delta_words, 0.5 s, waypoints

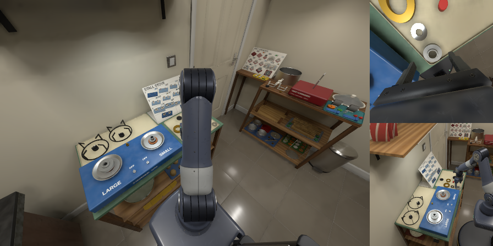R 27 658 533, 0 100 0, 95 0 32, 86. Base. Camera 729, 0 71 71, 100 0 0

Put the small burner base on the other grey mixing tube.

R right 3 down 6 away 1 tipaway 0 B500500500
